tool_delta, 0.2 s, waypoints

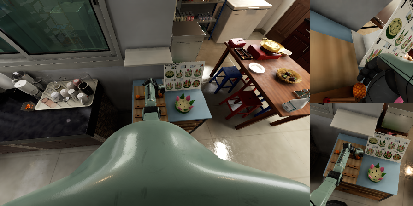R 54 894 627, 14 96 -23, 64 8 76, 44, tips 19 24 149, 31 88 150, 8 88 150, -14 49 80. Camera 952, 0 86 50, 100 0 0

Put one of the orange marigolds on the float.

R500500499500500500496t500504500i500497500m500497500r500500499
